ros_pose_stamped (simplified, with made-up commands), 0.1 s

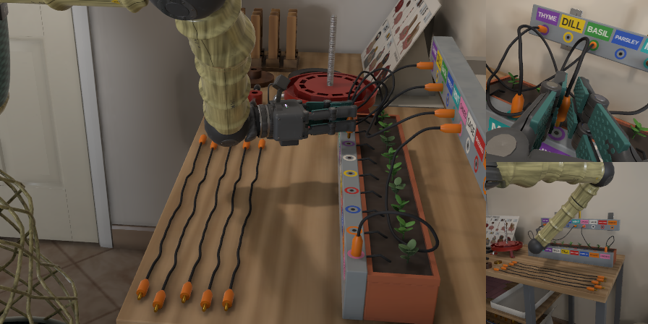R 836 -133 144, 100 3 0, 3 -100 0, 13. Base. Camera 494 -1295 642, 11 89 -45, 99 -12 0
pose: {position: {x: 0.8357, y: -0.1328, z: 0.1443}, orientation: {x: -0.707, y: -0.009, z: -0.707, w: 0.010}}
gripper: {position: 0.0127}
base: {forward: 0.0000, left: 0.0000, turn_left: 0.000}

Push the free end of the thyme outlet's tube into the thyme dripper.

pose: {position: {x: 0.8347, y: -0.1350, z: 0.1350}, orientation: {x: -0.708, y: -0.012, z: -0.706, w: 0.007}}
gripper: {position: 0.0001}
base: {forward: -0.0001, left: 0.0000, turn_left: 0.000}
